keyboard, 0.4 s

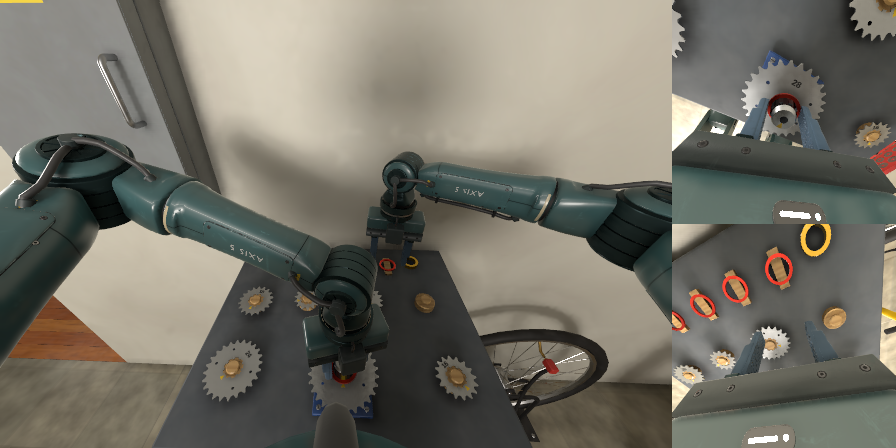R 121 375 393, 0 100 0, 98 0 -19, 57. L 13 411 176, 0 100 0, 97 0 23, 43. Base. Head 0 35. Camera 479, 0 58 81, 100 0 0

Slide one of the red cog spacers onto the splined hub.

R> a46 f34 w55 e3 L> f8 x13
